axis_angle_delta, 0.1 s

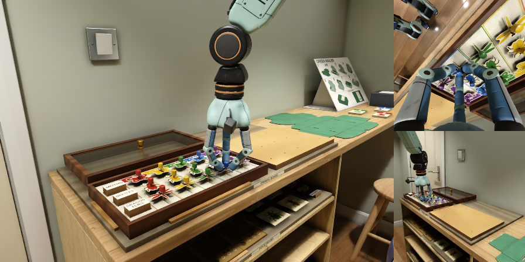R 355 147 60, 6 -1 -100, 96 26 6, 16, tips 0 -16 146, 14 8 146, -14 8 146. Base. Camera -35 561 291, 74 -62 -27, -65 -76 -3

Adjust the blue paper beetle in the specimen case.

position: 0.0 0.0 0.7; gripper: 2.0; thumb: 0.0 -0.3 0.0; index: 0.3 0.2 0.0; middle: -0.3 0.2 0.0
